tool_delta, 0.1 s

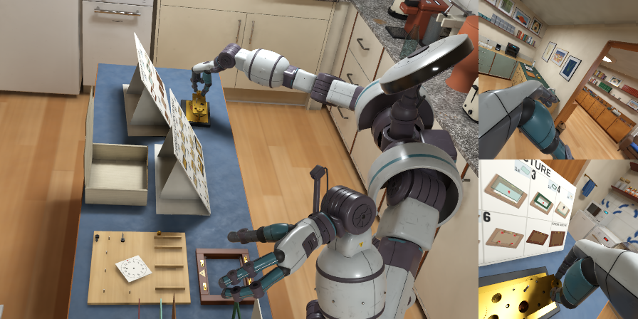R 18 1306 2302, -3 100 2, -77 -4 64, 10, tips 21 35 153, 24 77 155, 9 55 82. L 107 787 776, -90 44 3, 9 11 99, 119, tips 21 14 152, 30 -130 154, 6 -130 154. Base. Camera 1396, 9 58 81, 99 -15 0

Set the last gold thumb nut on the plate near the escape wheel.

R500500500500499519490t502506499i500495498m500501499 L500500500 B500500500
